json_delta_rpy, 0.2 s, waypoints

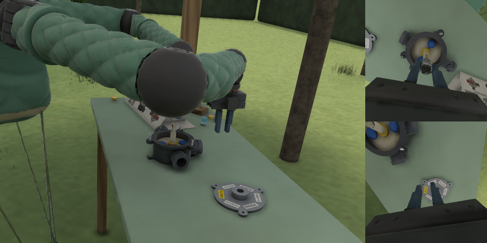R 567 -520 181, 0 0 -100, 94 -33 0, 23. L 527 -324 172, 0 0 -100, 0 100 0, 30. Base. Camera -203 -1248 596, 60 72 -36, 79 -61 9

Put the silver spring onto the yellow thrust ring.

{"right": {"position": {"x": -0.1, "y": -0.3, "z": -0.1}, "rotation": {"roll": -0.1, "pitch": 0.0, "yaw": 0.0}}, "left": {"position": {"x": -0.5, "y": -0.4, "z": -10.2}, "rotation": {"roll": 0.1, "pitch": 0.0, "yaw": 0.0}, "grip": 0.00}, "base": {"forward": 0.1, "left": 0.1, "turn_left": 0.0}}
